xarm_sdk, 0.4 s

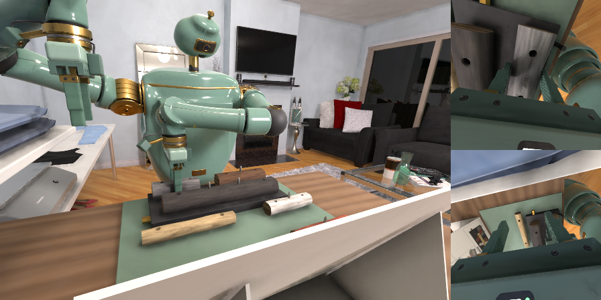R 428 -312 281, 0 0 -100, -100 0 0, 66. L 332 -123 64, 0 0 -100, -100 1 0, 51. Base. Camera 905 -223 332, -88 39 -27, 40 91 2
right.set_servo_cartesian([427.8, -311.8, 280.8, 179.8, 0.2, -90.0])
right.set_gripper_position(513)
left.set_servo_cartesian([332.1, -123.4, 64.0, -179.9, -0.1, -90.8])
left.set_gripper_position(397)
base.move(0.0, 0.0, 0.0)

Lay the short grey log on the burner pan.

right.set_servo_cartesian([427.8, -311.7, 280.8, 179.8, 0.2, -90.0])
left.set_servo_cartesian([331.6, -122.8, 61.9, -179.9, -0.4, -90.7])
left.set_gripper_position(513)
base.move(0.1, -0.1, 0.0)
